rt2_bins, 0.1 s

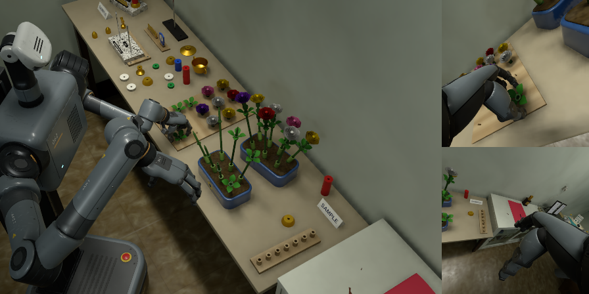R 500 -176 1260, 0 0 -100, 100 0 0, 96, tips 17 -13 122, 29 106 123, 6 107 125, -18 107 121. L 343 411 787, -1 0 -100, -67 -74 0, 32, tips 17 -13 123, 27 -80 124, 6 -44 75, -13 -40 66. Base. Camera 758 -931 2333, -12 64 -76, 98 19 1

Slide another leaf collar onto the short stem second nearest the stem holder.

0 128 128 128 128 128 128 0 128 128 128 128 128 128 128 128 128 128 128 128 128 128 128 128 128 128 180 128 126 128 128 130 128 128 128 128 128 128 128 128 128 128
